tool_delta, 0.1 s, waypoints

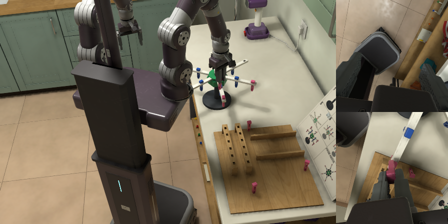R 155 1092 1375, 1 100 -2, 80 0 61, 13. L -269 1090 1694, 0 100 0, 96 0 28, 94. Base. Camera 1363, -5 68 73, 100 7 0

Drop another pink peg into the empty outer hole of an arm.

R567503499500503487487 L499501500500500501500 B500500500
